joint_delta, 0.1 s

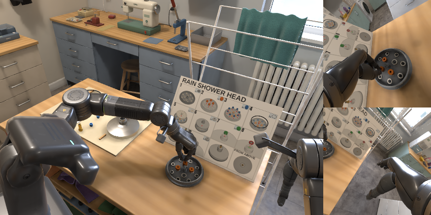R joints 109 49 -58 88 -100 97 -158, 557 -277 255, 0 0 -100, 97 24 0, 96, tips 15 -12 123, 21 106 124, 4 106 125, -13 107 122, -28 104 102. L joints 108 34 -97 88 97 -51 1, 583 69 41, 0 0 -100, -61 80 0, 0, tips 15 -40 125, 17 -52 126, 6 -43 74, -10 -40 66, -21 -39 60. Torso joints 190. Base. Camera 61 -323 748, 57 58 -58, 73 -68 3

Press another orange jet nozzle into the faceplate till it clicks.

L496500499500496504500500t500497498i500505498m500500498r500499498l500500498 B500500500
